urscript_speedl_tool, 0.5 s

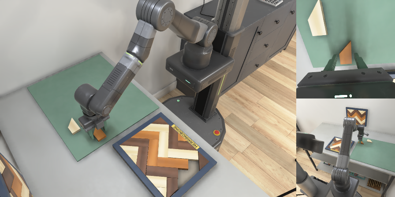R -211 823 547, 0 100 0, 76 0 65, 55. Base. Camera 855, 0 74 67, 100 0 0

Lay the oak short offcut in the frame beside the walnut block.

speedl(in_tool([-0.002, 0.000, 0.002, 0.00, 0.00, 0.00]), a=5)
rq_move(187)
set_base([0.000, 0.000, 0.000])
